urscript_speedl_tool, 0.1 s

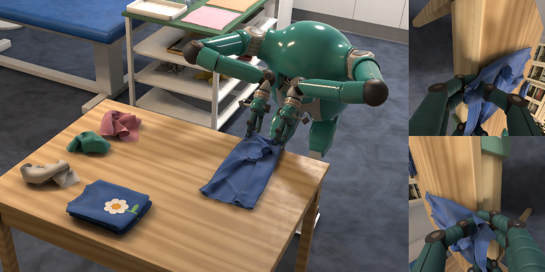R 202 1185 1819, -27 70 -66, 33 72 61, 0, tips 0 -7 142, 12 7 144, -12 7 144. L 299 1186 1772, -37 70 -61, -30 -71 -63, 0, tips 0 6 141, 12 -7 144, -12 -7 144. Base. Camera 1978, 1 55 84, 100 -2 0

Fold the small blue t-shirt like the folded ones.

speedl(in_tool([-0.003, -0.022, -0.016, -0.04, 0.01, -0.01]), a=5) # right
rq_move(255) # right
set_thumb([0.000, 0.000, 0.000]) # right
set_index([0.000, 0.000, 0.000]) # right
set_middle([0.000, 0.000, 0.000]) # right
speedl(in_tool([0.001, 0.024, -0.019, 0.06, 0.02, 0.01]), a=5) # left
rq_move(255) # left
set_thumb([0.000, 0.000, 0.000]) # left
set_index([0.000, 0.000, 0.000]) # left
set_middle([0.000, 0.000, 0.000]) # left
set_base([0.000, 0.000, 0.00])
